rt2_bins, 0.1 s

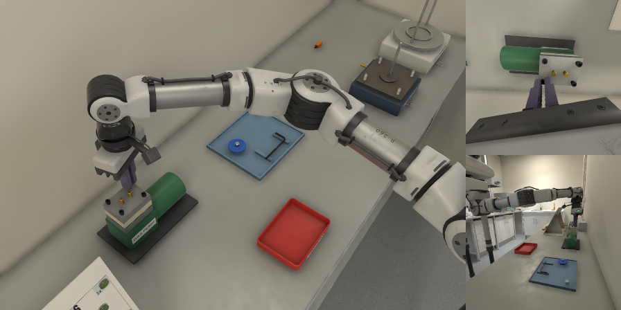R 857 186 147, 0 -1 -100, -23 97 -1, 8. Base. Camera 379 533 866, 36 -55 -75, -82 -57 3

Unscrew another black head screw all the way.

0 128 128 128 128 128 137 255 128 128 128
